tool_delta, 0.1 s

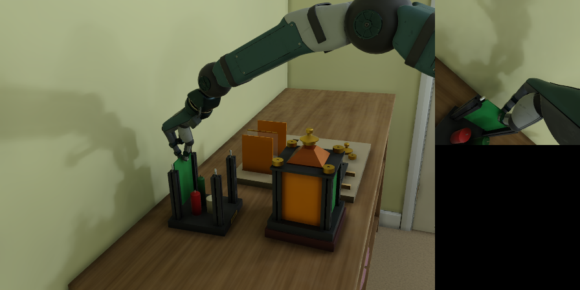R -115 406 920, 3 99 12, -86 -3 51, 0, tips 15 37 124, 17 50 125, 6 45 63. Base. Camera 1353, -2 38 92, 100 6 0

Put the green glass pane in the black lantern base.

R502498516500500500500t502507498i502490496m500500500 B500500500
